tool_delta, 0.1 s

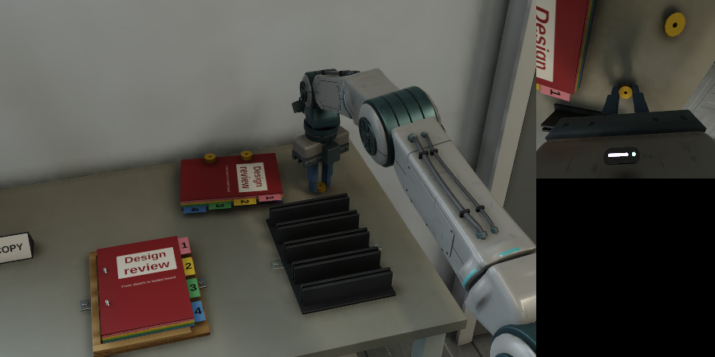R 89 828 1125, 0 100 0, 84 0 55, 23. Base. Camera 848, -1 59 81, 100 2 0

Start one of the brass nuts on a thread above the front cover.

R501494485500499491477
